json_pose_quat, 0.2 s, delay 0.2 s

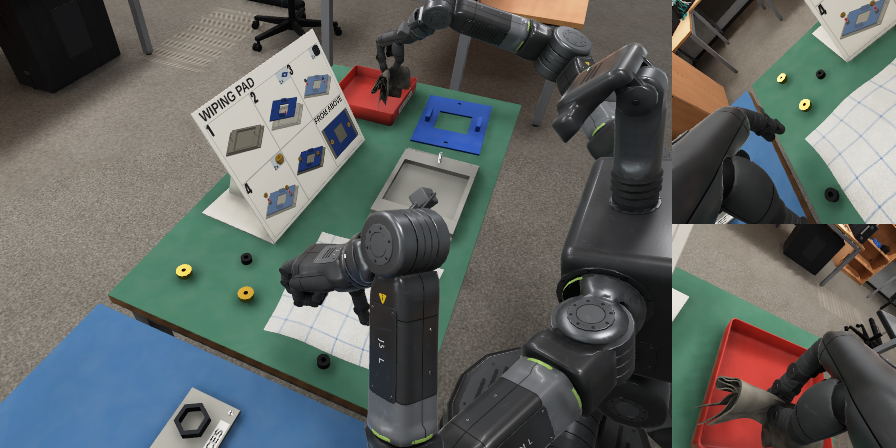R 717 -356 130, 6 -1 -100, 98 -18 6, 1, tips 13 31 125, 23 47 124, 7 49 125, -10 43 56, -22 42 51. L 448 363 167, 0 0 -100, -100 0 0, 96, tips 15 12 123, 23 -106 124, 6 -106 125, -10 -40 66, -21 -39 60. Base. Camera 234 700 720, 36 -61 -71, -85 -52 0
{"right": {"position": [0.717, -0.356, 0.130], "rotation": [0.024, 0.766, 0.642, 0.019], "gripper": 0.001, "thumb": [0.013, 0.031, 0.125], "index": [0.023, 0.047, 0.124], "middle": [0.007, 0.049, 0.125], "ring": [-0.010, 0.043, 0.056], "little": [-0.022, 0.042, 0.051]}, "left": {"position": [0.448, 0.363, 0.167], "rotation": [0.001, 0.707, -0.707, 0.000], "gripper": 0.096, "thumb": [0.015, 0.012, 0.123], "index": [0.023, -0.106, 0.124], "middle": [0.006, -0.106, 0.125], "ring": [-0.010, -0.040, 0.066], "little": [-0.021, -0.039, 0.060]}, "base": [0.000, 0.000, 0.000]}

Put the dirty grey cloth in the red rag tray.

{"right": {"position": [0.767, -0.406, 0.086], "rotation": [0.035, 0.783, 0.620, 0.026], "gripper": 0.000, "thumb": [0.018, 0.063, 0.112], "index": [0.019, 0.034, 0.119], "middle": [0.004, 0.036, 0.117], "little": [-0.021, 0.041, 0.051]}, "left": {"position": [0.449, 0.363, 0.166], "middle": [0.005, -0.106, 0.125], "ring": [-0.010, -0.040, 0.067]}}
